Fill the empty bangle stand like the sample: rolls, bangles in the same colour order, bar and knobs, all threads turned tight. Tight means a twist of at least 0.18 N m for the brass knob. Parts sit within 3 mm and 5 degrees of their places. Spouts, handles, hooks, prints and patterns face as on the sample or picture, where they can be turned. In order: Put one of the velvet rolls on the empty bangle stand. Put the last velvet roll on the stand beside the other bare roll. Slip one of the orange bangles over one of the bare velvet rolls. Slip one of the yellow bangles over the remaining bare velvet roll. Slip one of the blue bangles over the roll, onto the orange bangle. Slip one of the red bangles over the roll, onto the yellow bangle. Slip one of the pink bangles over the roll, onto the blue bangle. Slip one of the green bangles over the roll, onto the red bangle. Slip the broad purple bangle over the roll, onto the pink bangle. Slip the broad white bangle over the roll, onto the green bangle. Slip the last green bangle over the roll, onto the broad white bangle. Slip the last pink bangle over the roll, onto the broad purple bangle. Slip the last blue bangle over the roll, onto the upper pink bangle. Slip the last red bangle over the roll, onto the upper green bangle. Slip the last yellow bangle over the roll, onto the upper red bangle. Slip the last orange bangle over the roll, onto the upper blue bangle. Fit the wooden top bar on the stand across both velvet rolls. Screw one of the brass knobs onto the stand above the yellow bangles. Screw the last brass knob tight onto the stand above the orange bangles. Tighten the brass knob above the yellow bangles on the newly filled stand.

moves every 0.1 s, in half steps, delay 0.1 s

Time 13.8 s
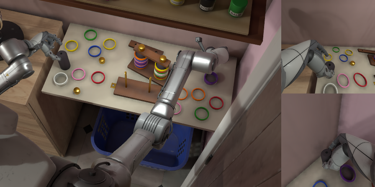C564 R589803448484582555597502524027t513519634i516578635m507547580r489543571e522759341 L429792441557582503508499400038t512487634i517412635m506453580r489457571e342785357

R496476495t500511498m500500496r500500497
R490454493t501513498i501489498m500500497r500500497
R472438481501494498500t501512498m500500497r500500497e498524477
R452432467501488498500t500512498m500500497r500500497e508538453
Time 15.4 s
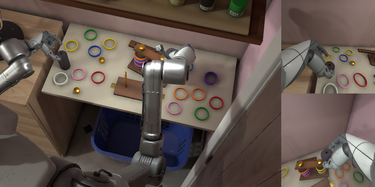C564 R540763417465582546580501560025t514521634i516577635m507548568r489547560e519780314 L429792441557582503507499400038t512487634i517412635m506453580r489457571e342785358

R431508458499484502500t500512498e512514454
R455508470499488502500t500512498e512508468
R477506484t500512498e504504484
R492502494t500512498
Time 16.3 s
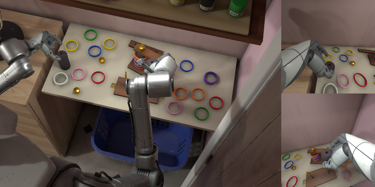C564 R524765407459582541572501569025t514521634i516577635m507548568r489547560e518784305 L429792441557582503508499400038t512487634i516412635m506453580r489457571e342785358

R497506496t500512498
R497514496498498499500t500512498
R497520496t500512498
R499524497t500512498
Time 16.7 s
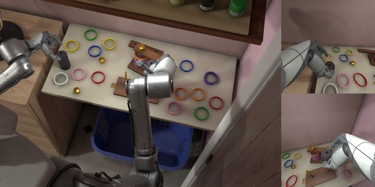C564 R524767407459582540572502570025t514521634i516577635m507548568r489547560e518785304 L429792441557582503508499400038t512487634i516412635m506453580r489457571e342785358

R499534497t500512498
R499544497t500512498
R499556497t500512498
R499564497t499512498
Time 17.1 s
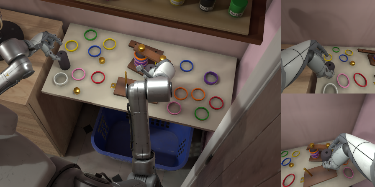C564 R523776407459582540571502570025t514521634i516577635m507548568r489547560e516787300 L429792441557582503508499400038t512487634i516412635m506453580r489457571e342785358

R499566497500502500500t499512498
R499566497t499511498
R499564497t499511498
R499556497t499511498i502488498
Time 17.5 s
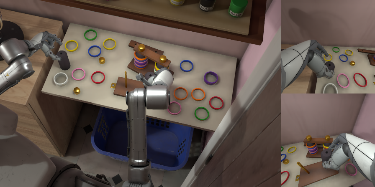C564 R524790407459582540572502569025t514521634i516577635m507548568r489547560e511790293 L429792441557582503508499400038t512487634i517412635m506453580r489457571e342785358

R499540497t499511498
R499524497t499511498
R499510497t499511498
Rt499511498
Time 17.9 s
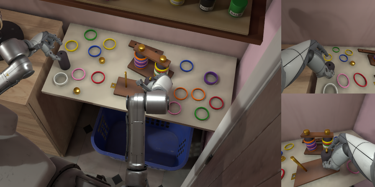C564 R524798407459582540572502569025t514521634i517577636m507548568r489547560e508791290 L429792441557582503508499400038t512487634i516412635m506453580r489457571e342785358

Rt499511498
Rt499511498
R499498497t499508499i500491498 L499500497i500502500
Rt500503500i500497500 L501512498t501497500i500505500
Rt500499500i501500500 L501526498
Ri501501500 L501532498i500505500
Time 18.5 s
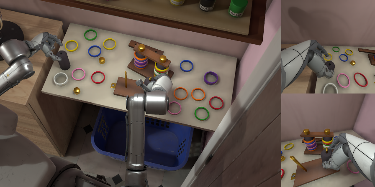C564 R524798407459582540572502569026t514520634i516578636m507548568r489547560e508792289 L430794441557582503508499400035t513485634i517415635m506453580r489457571e342785357

Rt500499500 L501532498500498500500t501498500i500505500
Rt500499500i500501500 L501532498t500498500i499505500
R501496498t500497500i500502500 L502528496t501497500i500505500
R510482489t499494500i500508500m500499504r500499503 L499516497t501497500i500505500
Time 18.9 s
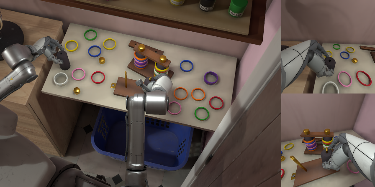C564 R523798407459582540572502569029t513519634i517579636m507548568r489547560e508792289 L430801441557582503508498400029t513483634i516421636m506453580r489457571e343787354

R520466479t499492500i500510500m500499506r500497506 L499504497501500498500t501496500i500506500
R537452472t498491500i499511500m500500506r500497507 Lt500501500i500505500
R555450472502502501500t499494500m500500507r500498507 Lt500497500i500504499r500500499
R575480484504508505500t500498500m500500506 Lt501492499i501508498m500500497r500500497
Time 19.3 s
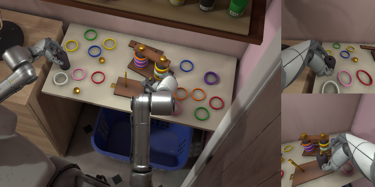C564 R529791403460582540572502569043t512510634i517591636m507548574r489544567e512790288 L430803441558582504508499400027t513482634i516424636m506453580r489457571e343787352

R590514499506512505500r500500503 L501496498t501487498i501510497
R597530507506514505500m500500502 L503476499t501488498m500500496r500500497
R599532508506514505500 L509454496t501487498i501511497m500500497r500500497e500492527
R597536507507514504500 L527440487500506500500t501488499m500500497r500500497e509490540
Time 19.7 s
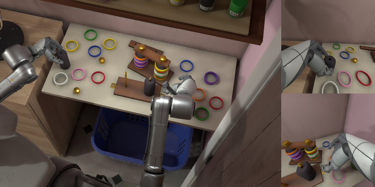C564 R549794404460579547578503563045t512509634i516593636m507547579r489543571e518788287 L430800441558582504508499400025t514480634i516425635m506453576r489457568e344787353

R594542505507514504500 L547436479500512500500t500488499m500500497r500500497
R585550505507514504500 L567432474500518500500t500488498i501511498m500500497r500499497
R576554505507514504500 L578434470500520500500t500487498m500500497r500499497
R557554502507514504500 L582436468500520500500t501487498m500500497r500499497
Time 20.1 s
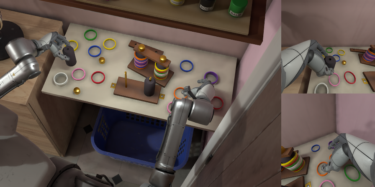C564 R568803406461575554583503556045t512509634i516593636m507547580r489543571e523786289 L442787436558582498499499400025t514480634i516425635m507453572r489456564e348786362

R537550498505512503500 L582436468500520500500t501488498i502512498m500500497
R520546497504508502500 L583434466498520499500t501488498m500499497r500499498e563480561
R513536497503506499500 L582436468498520499500t500488498e564476560
R505520498 L584442467500520500500t500488498i501512497m500499499r500498499e571476554
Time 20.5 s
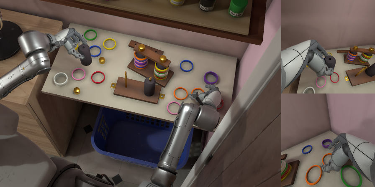C564 R576813406463572559586503550045t512509634i516593636m507547580r489543571e523786290 L460773429556582490485498401025t514480634i517424636m507452568r489455561e360783374

R501506498 L587448466500520500500t500488498e575476547
R498500499500502500500 L592460464500520500500t500488498e575478538
L596474461499522497500t500488498
L593490462499520497500t500488498
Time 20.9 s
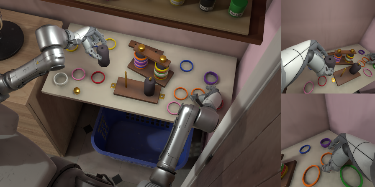C564 R577815406464572560587503549045t512509634i516593636m507547580r489543571e522786291 L480764422554582481470498405025t514480634i516425635m507452568r489453560e376778384

L588500464500518500500t500488498
L568506472500514500500t500488498
L543508482501510498500t500488498
L519504489t500488498
